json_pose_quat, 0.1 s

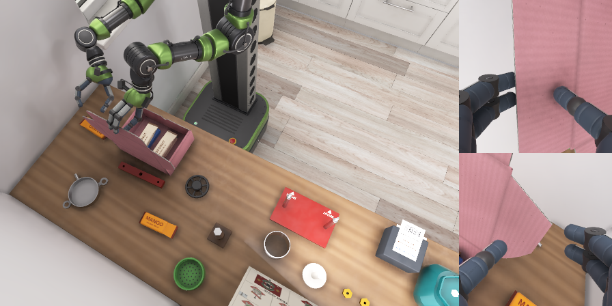R 565 -185 1030, 91 24 -32, 38 -78 49, 59, tips 0 -39 145, 12 37 146, -12 38 147. L 610 28 1123, 86 -17 -48, -47 9 -88, 36, tips 0 28 145, 12 -26 146, -12 -26 146. Base. Camera 808 585 1965, -31 -23 -92, -49 87 -5
{"right": {"position": [0.565, -0.185, 1.030], "rotation": [0.082, 0.749, 0.318, 0.576], "gripper": 0.059, "thumb": [0.000, -0.039, 0.145], "index": [0.012, 0.037, 0.146], "middle": [-0.012, 0.038, 0.147]}, "left": {"position": [0.610, 0.028, 1.123], "rotation": [0.323, -0.545, 0.665, -0.395], "gripper": 0.036, "thumb": [0.000, 0.028, 0.145], "index": [0.012, -0.026, 0.146], "middle": [-0.012, -0.026, 0.146]}, "base": [0.000, 0.000, 0.000]}

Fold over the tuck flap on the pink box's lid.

{"right": {"gripper": 0.060, "index": [0.012, 0.038, 0.146], "middle": [-0.012, 0.039, 0.147]}, "left": {"position": [0.609, 0.027, 1.116], "rotation": [0.318, -0.548, 0.668, -0.390], "gripper": 0.028, "thumb": [0.000, 0.024, 0.145], "index": [0.012, -0.021, 0.146], "middle": [-0.012, -0.021, 0.146]}}
